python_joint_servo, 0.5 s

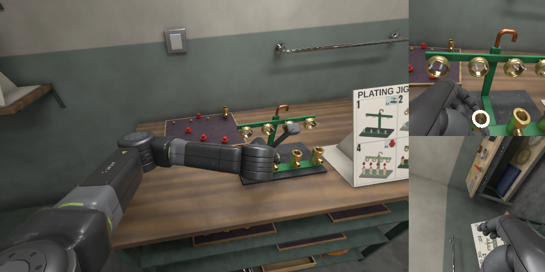R joints 29 135 26 131 -100 56 13, 410 -259 1338, 91 40 10, 40 -81 -43, 96, tips 15 -12 123, 21 106 124, 4 106 125, -13 107 122, -28 104 102. L joints 78 35 -79 115 23 -90 139, 571 95 903, 52 -43 -74, -64 -77 0, 15, tips 16 -26 124, 15 -67 125, 7 -45 63, -10 -42 56, -22 -42 51. Torso joints 216. Base. Head 33 32. Camera 126 48 1315, 64 46 -61, 54 -84 -6
right.servo_j([0.513, 2.349, 0.460, 2.286, -1.744, 0.981, 0.229])
right.gripper.move(0.096)
right.move_thumb(0.015, -0.012, 0.123)
right.move_index(0.021, 0.106, 0.124)
right.move_middle(0.004, 0.106, 0.125)
right.move_ring(-0.013, 0.107, 0.122)
right.move_little(-0.028, 0.104, 0.102)
left.servo_j([1.370, 0.618, -1.376, 2.007, 0.401, -1.574, 2.422])
left.gripper.move(0.015)
left.move_thumb(0.016, -0.026, 0.124)
left.move_index(0.015, -0.067, 0.125)
left.move_middle(0.007, -0.045, 0.063)
left.move_ring(-0.010, -0.042, 0.056)
left.move_little(-0.022, -0.042, 0.051)
torso.move(0.216)
base.move(0.000, 0.000, 0.000)
head.move(0.572, 0.565)

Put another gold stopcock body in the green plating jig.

right.servo_j([0.513, 2.349, 0.460, 2.286, -1.745, 0.981, 0.229])
left.servo_j([1.366, 0.619, -1.378, 2.007, 0.399, -1.572, 2.422])
left.gripper.move(0.019)
left.move_thumb(0.016, -0.023, 0.124)
left.move_index(0.015, -0.070, 0.125)
left.move_ring(-0.010, -0.041, 0.056)
left.move_little(-0.021, -0.041, 0.051)
head.move(0.570, 0.564)
